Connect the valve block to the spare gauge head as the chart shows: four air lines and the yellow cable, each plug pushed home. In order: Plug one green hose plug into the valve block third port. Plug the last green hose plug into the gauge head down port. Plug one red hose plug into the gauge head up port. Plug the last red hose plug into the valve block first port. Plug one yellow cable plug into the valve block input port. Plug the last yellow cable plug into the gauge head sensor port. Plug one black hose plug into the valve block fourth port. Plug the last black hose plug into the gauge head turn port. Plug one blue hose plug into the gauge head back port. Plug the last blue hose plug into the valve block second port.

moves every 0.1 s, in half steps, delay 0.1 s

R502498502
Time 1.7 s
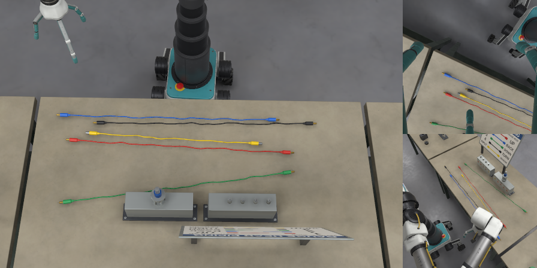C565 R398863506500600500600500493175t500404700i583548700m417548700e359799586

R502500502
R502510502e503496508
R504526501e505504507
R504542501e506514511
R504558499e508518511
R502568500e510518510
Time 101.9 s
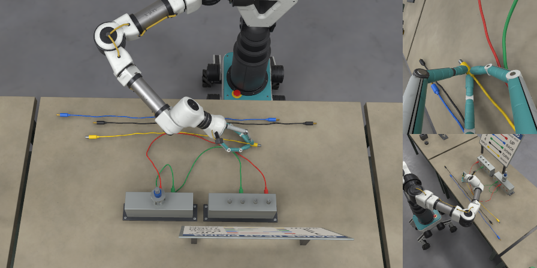C565 R555924438576564489437577509005t500489700i506504699m492504699e437862507

Rt500510496i492495496m509495496
R502498502i490494496m511494496
R500488502t500512496i489493495m512494495
R498472502t500512496i487492494m514493494
R488446504t500513496i486491494m515492494
R481426507t500513496i485490493m516490493
R471422508t500514495i483489492m518489492
R467428506t500515495i481488491m519488491
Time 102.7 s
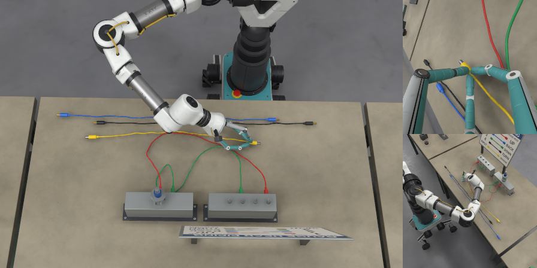C565 R554919438576564489437577509004t500492698i506505699m492505699e436860508

R474450505
hold
R496486503t500513495i483488491m518488491
Rt500512495i484489492m517489492
Rt500511496i485489493m516490493
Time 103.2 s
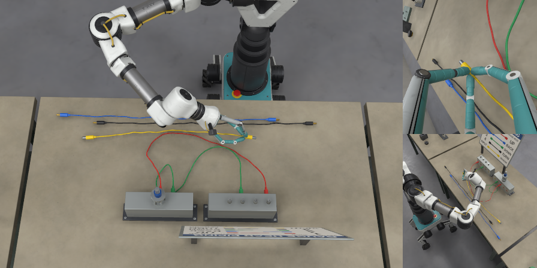C565 R549910439576564489437577509003t500493698i506505699m492505699e433857512

hold
R500496500500502500500t500512496i484489492m517489492
R490492485500512500500e493490511
R478486471500526500500m516489492
R470482460500546502500
R466480456500560502500t500511496i485489493m516490493
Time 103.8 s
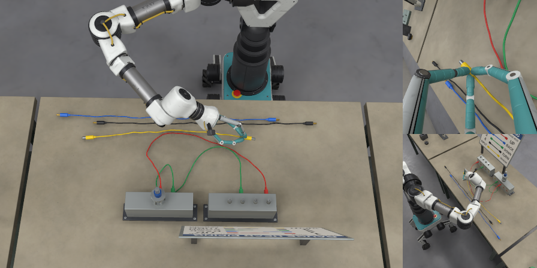C565 R548909437576564486438577512003t500493698i506505699m492506699e433856513

R466480458500570502500
R465482460500574500500
R465484460498574500500
R463486463498576500500
R463490463500576500500t500510496i486490493m515490493
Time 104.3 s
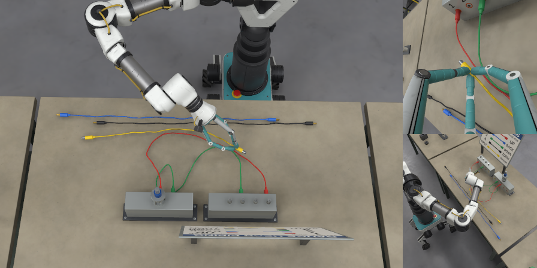C565 R540906426563565456447576537003t500493698i506505699m493505699e430850519

R463492461500578500500e513468476
R464496454500578500500e521472457
R465500450498578500500
R471504445498578500500t500512496i484489492m517489492
R478510440498578500500i483488492
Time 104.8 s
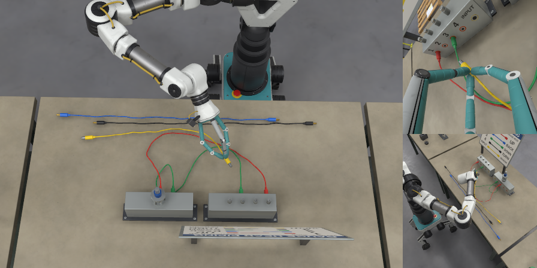C565 R531906417535565433470576558003t500493698i506505699m493505699e432845514

R485518433498574500500
R490526427498564502500e574504389
R493528430498546502500i484489492
R496528440
R497520460
